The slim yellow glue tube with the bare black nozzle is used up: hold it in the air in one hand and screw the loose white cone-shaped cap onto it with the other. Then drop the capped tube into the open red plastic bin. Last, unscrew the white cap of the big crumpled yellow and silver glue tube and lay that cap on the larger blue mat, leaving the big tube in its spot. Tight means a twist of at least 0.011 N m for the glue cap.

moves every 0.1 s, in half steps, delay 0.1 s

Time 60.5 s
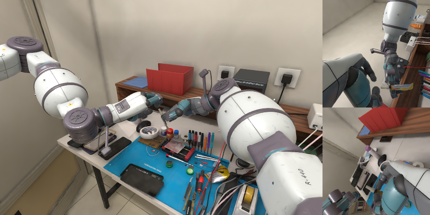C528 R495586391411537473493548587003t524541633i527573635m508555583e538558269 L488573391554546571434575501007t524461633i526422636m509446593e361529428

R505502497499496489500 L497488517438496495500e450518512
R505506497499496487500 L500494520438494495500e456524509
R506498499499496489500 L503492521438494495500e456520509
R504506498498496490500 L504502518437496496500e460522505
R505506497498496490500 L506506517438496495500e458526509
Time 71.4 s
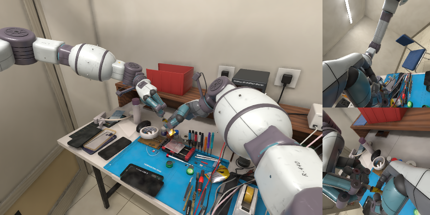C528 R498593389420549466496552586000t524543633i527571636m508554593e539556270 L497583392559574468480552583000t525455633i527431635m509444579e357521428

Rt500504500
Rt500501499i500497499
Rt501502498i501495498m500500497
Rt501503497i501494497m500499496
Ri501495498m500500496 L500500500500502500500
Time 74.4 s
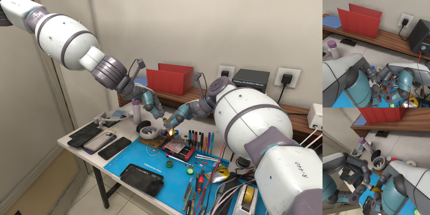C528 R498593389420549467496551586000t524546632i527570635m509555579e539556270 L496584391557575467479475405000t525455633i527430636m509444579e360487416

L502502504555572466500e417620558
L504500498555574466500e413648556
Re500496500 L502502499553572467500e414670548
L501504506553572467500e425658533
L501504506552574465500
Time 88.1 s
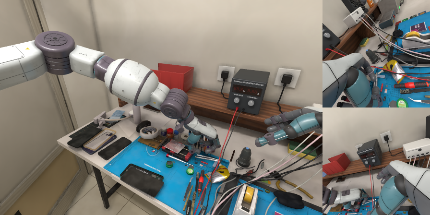C528 R568570348435562544563510577116t524488652i529628654m506622655e530541205 L536623382499600500400499491007t524461633i526422635m509446592e405525405

Rt499499500
hold
hold
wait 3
Rt500503501i500493501m500497500 L507504497e502512499
Rt500506501i500489501m500493500 L517512494500498500500e509528496
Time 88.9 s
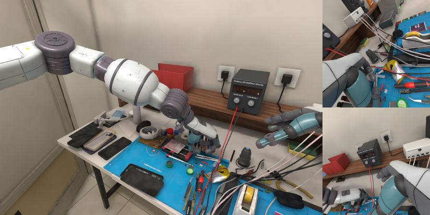C528 R568570348436562544563510577119t521486652i530630653m506630654e530541205 L536623382499600500400499491007t524461633i526422635m509446592e405525405

Rt500509501i500488501m500490500 L530520488e516552492
Rt500511501i500490500m500489500 L540528486500496500500e526566486
Rt500511500i500490500m500489500 L543526489e525564482
Rt500511500i500489500m500489500 L542522491e526566479
Rt500510500i500489500m500489500 L540518495e521562479
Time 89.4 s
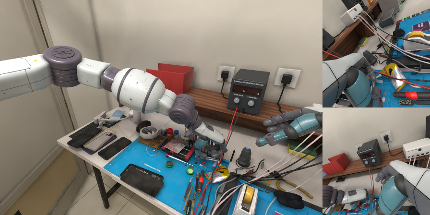C528 R568571348436562544563510577094t522499653i530612655m506616654e530541205 L543628380499600500401499489007t524461633i526422635m509446592e410538403

Rt500510500i500489500m500489500 L537520498e520560477
Rt500511500i500489500m500489500 L534518497e516548477
Rt500510500i500489500m500489500 L528516498e515540480
Rt500510500i500495500m500489500 L519516498e510532484
Rt500510500i500496500m500495500 L511518499e502530490
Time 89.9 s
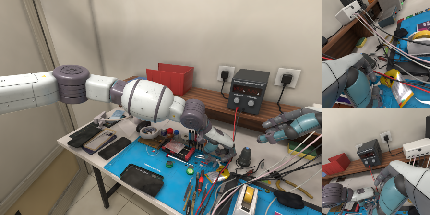C528 R568570348436562544563510577060t522516653i529595655m506598654e530541205 L552632379499600499401499488007t524461633i526422635m509446592e416552397

Rt500503500m500496500 L504514500e500526496
Rt500503500 L501514497i500501500e497524497
Rt500501500i500498500m500499500
R500500500t500506499i500495499m500498499 L499504498500500500500
Rt500501500i501500500m500500501
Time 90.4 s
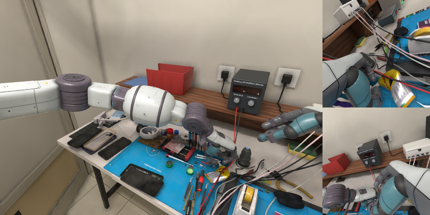C528 R568570348436562544563510577047t522524653i529590655m506591654e530541205 L554635379500600500401500488007t524461633i526422636m509446592e416558395

Ri500502500m500500501
Rt500499500 L500502500
Ri500501500m500500499
L500506500i500501499e499510498
L500508500e497522497
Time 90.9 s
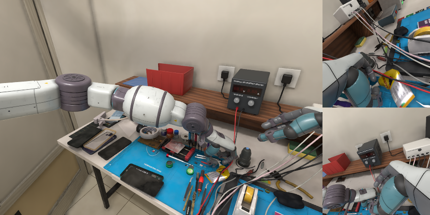C528 R568570348436562544563510577045t522525653i530591654m506591655e530541205 L554635379500600500401500488007t524461633i526422636m509446592e416558396

L500512500e498526496
L500512500e498522496
L499514498e498518496
L499510498i500499500
L500500500
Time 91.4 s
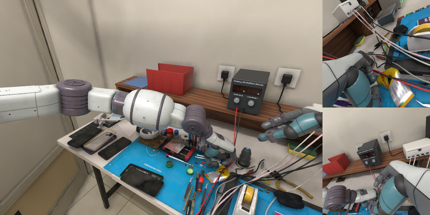C528 R568570348436562544563510577045t522525653i530590654m506591654e530541205 L554637379500600500401500488006t524461633i526423635m509446592e415563395

hold
hold
Li500500501
Li500501501
hold
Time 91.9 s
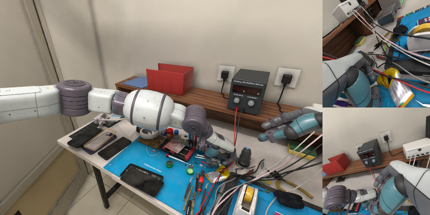C528 R568570348436562544563510577045t522525653i530590654m506591654e530541205 L554637379500600500401500488007t524461633i526422635m509446592e415563395

hold
hold
hold
hold
hold
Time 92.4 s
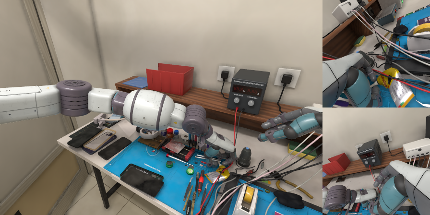C528 R568570348436562544563510577045t522525653i530590654m506591654e530541205 L554637379500600500401500488007t524461633i526422636m509446592e415563395

Lt500498500i500503500
Lt500495500i501506500
hold
Lt500496500i501506500
Lt500497500i501506500
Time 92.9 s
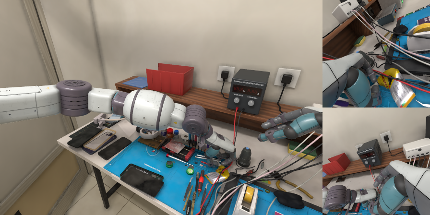C528 R568570348436562544563510577045t522525653i530590654m506591654e530541205 L554637379500600500401500488000t524457633i527427636m509446592e415563395

Lt500501500i500502499
Lt501495498i501506497m500500498
Lt501491495i502510494m500501496
L500502500t501489495i502511494
Lm500500496
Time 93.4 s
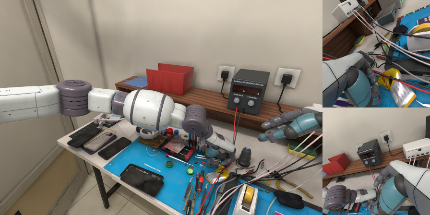C528 R568570348436562544563510577045t522525653i530590654m506591654e530541205 L554637379500600500401500488000t524456633i528431635m509446590e415563395

Lm500500496
L500502500m500500496
Lm500500496
hold
Lm500500496
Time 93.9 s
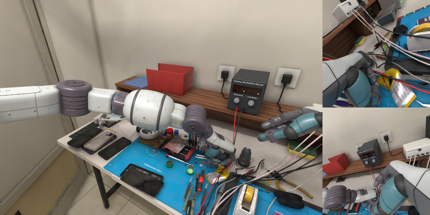C528 R568570348436562544563510577045t522525653i530590654m506591654e530541205 L554637379500600500401500488000t524455633i527431635m509446584e415563395

hold
hold
L500500500m500499498
L500496500
L500490500
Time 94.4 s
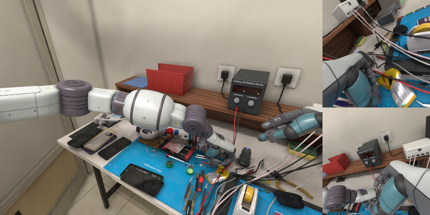C528 R568570348436562544563510577045t522525653i530590654m506591654e530541205 L554637379500600500401500488000t524455633i527431635m509445579e415563395

L498482501
L498474501
L498470501
L498470501501500497500
L498470501500500496500
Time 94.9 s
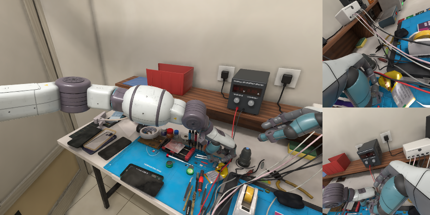C528 R568570348436562544563510577045t522525653i530590654m506591654e530541205 L553631379500600500401500488000t524455633i527431635m509445579e415560396

L496466502501500493500
L497464503500500491500
L497462503499500489500
L496462502499500489500
L495460503500502487500
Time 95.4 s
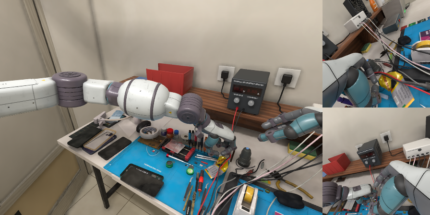C528 R568570348435562544563510577045t522525653i530590654m506591654e530541205 L553622380508600501401508488000t524455633i527432635m509445579e411557401

L493460503502500486500
R495500503 L493458503501500484500
R490500507 L492456502502500481500
R479502512 L490454502502502479500
R469502519 L486454502502504479500
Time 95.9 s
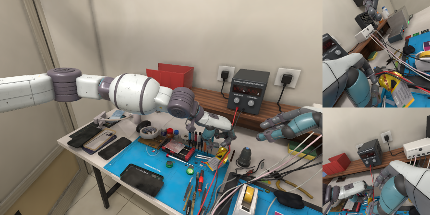C528 R567570349436562544563510577045t522525653i530590654m506591654e530541205 L552611381522597503403522489000t524455633i527432635m509445579e404554407

R460504523 L478450501500508480500
R455504527499502498500 L471446500498512481500
R452506529 L462444500498514481500
R450504530 L455444499498518481500
R450506530 L449446499496520482500
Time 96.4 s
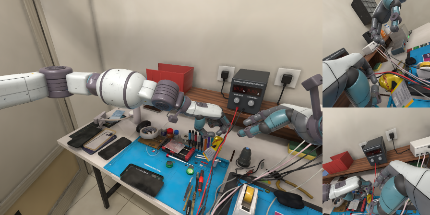C528 R556572355436563545563510577045t522525653i530590654m506591654e530541205 L545598381539592500408539497000t524455633i527432635m509445579e392554415

R452504529 L447450500496520482500
R452504529500502500500 L445454499497520484500
R454504528 L446460498498518486500
R457504526 L451464499498516486500
R464504521 L454470497496516486500
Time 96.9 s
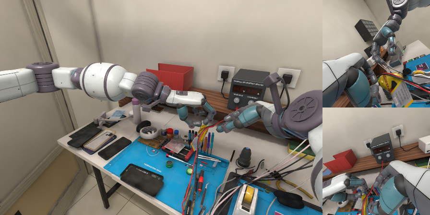C528 R544573363437563545564510576045t522525653i530590654m506591654e531542207 L532585380552585492416552511000t524455633i527432635m509445579e374552424

R476502515 L457472498497516488500
R486502509 L460474499498514490500e457448516
R495500503 L464478499498512492500e464438512
L470480501498510492500e471440509
L479488498497506495500e485452505
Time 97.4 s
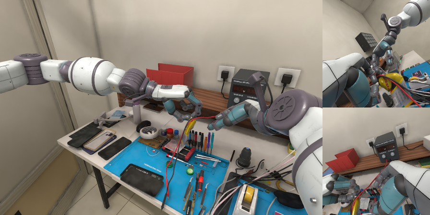C528 R539573366437563545564510576045t522525653i530590654m506591654e531542209 L522578380559579485423561520000t524455633i527432635m509445579e362544428

R502500499499500498500 L487492500498504496500e490460502
R500500500 Le496470500
L497496499498502501500e502486499
Le500494500
R500502500
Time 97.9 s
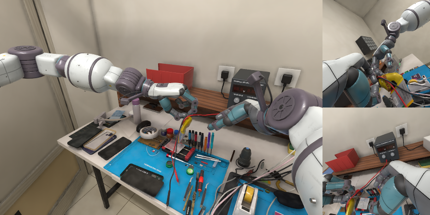C528 R539573365437564545564509576045t522525653i530590654m506591654e531542209 L520577380560578483425563521000t524455633i527432635m509445579e359537429

hold
hold
hold
L499500498
hold
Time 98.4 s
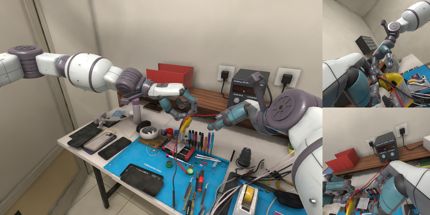C528 R539573366437564545564509576045t522525653i530590654m506591654e531542209 L520577380560578482425563521000t524455633i527432635m509445579e360537429

hold
hold
hold
L498500501
hold
